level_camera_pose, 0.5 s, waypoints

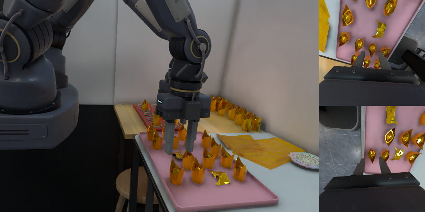R 63 233 583, 0 100 0, 91 0 41, 42. L 68 233 795, 0 100 1, -87 1 -50, 42. Base. Camera 322, 2 24 97, 100 -8 0
R516558396500600500591500541042 L517558449500600501413501450042 B500500500

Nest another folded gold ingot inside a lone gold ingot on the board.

R516569396500600501591500542042 L517569449500600500411500454042
